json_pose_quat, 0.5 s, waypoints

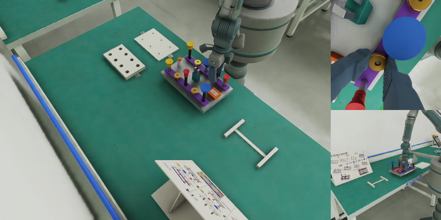R 379 142 896, -4 -1 -100, -96 -28 4, 28. Base. Camera 941 550 1652, -31 -45 -84, -79 61 -3
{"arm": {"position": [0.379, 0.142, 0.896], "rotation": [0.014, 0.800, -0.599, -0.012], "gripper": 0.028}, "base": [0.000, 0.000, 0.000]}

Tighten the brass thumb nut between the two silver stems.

{"arm": {"position": [0.377, 0.143, 0.896], "rotation": [0.015, 0.786, -0.618, -0.013], "gripper": 0.018}}
